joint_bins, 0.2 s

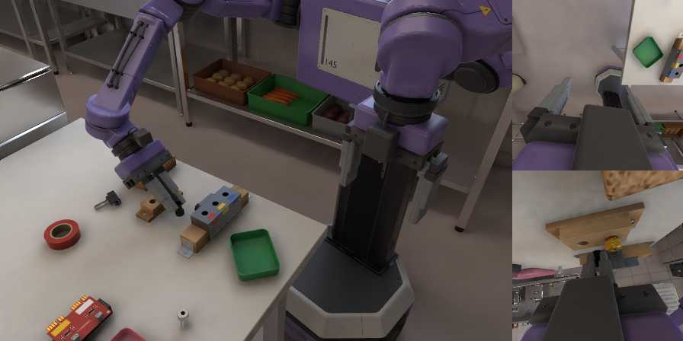R joints 108 20 39 64 21 -71 98, 599 -72 40, -13 70 -71, -98 -17 1, 11. L joints 151 43 35 93 -17 -103 59, 508 297 238, 0 0 -100, 0 -100 0, 94. Torso joints 713. Camera 926 475 608, -56 -55 -62, -70 71 0

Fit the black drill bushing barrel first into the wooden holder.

140 135 129 137 125 127 119 0 128 128 128 128 128 128 128 255 128
